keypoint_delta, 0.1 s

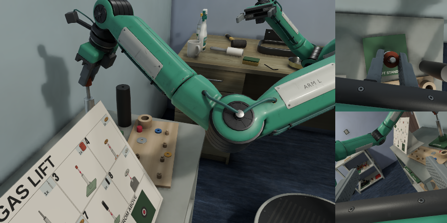R 341 201 1097, -48 7 -87, -82 31 48, 110. L -213 311 699, -44 88 18, 38 0 93, 23. Camera 549, 2 50 86, 100 -4 0

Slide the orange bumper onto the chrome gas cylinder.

R500500500500500499500500499 L499519500498500494503500505
